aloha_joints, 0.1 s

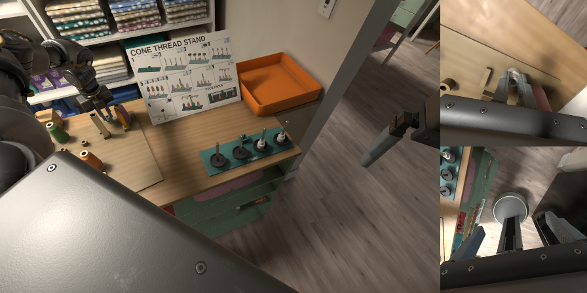R joints 132 24 -91 129 -76 39 -160, 362 -136 1269, 0 0 -100, 0 -100 0, 110. L joints 86 69 -124 54 -56 18 -28, 408 744 905, 2 5 -100, 94 -33 0, 17. Torso joints 838. Base. Head 29 54. Camera 114 36 1523, 51 29 -81, 49 -87 0
[1.498, 1.210, -2.164, 0.936, -0.971, 0.309, -0.487, 0.15, 2.304, 0.419, -1.593, 2.260, -1.319, 0.686, -2.789, 1.00, 0.838, 0.000, 0.000, 0.000, 0.511, 0.946]

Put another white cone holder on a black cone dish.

[1.541, 1.229, -2.164, 0.962, -1.007, 0.289, -0.497, 0.00, 2.304, 0.420, -1.593, 2.262, -1.318, 0.686, -2.787, 1.00, 0.838, 0.000, 0.000, -0.001, 0.511, 0.946]
